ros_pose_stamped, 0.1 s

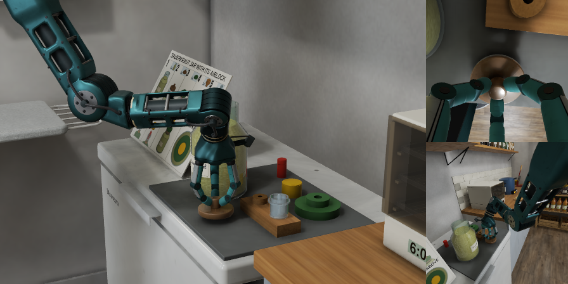R 482 -129 60, 0 0 -100, -24 -97 0, 18, tips 0 -17 152, 16 9 151, -15 9 151. Base. Camera 108 -1529 663, 24 92 -31, 97 -26 -1
pose: {position: {x: 0.4816, y: -0.1290, z: 0.0601}, orientation: {x: -0.993, y: 0.121, z: -0.002, w: 0.001}}
gripper: {position: 0.0182}
thumb: {thumb_x: 0.0000, thumb_y: -0.0169, thumb_z: 0.1518}
index: {index_x: 0.0157, index_y: 0.0091, index_z: 0.1513}
middle: {middle_x: -0.0148, middle_y: 0.0085, middle_z: 0.1509}
base: {forward: 0.0000, left: 0.0000, turn_left: 0.000}

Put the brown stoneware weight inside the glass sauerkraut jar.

pose: {position: {x: 0.4848, y: -0.1288, z: 0.1010}, orientation: {x: -0.986, y: 0.164, z: -0.006, w: 0.010}}
gripper: {position: 0.0033}
thumb: {thumb_x: 0.0000, thumb_y: -0.0039, thumb_z: 0.1458}
index: {index_x: 0.0006, index_y: 0.0002, index_z: 0.1432}
middle: {middle_x: 0.0002, middle_y: -0.0004, middle_z: 0.1429}
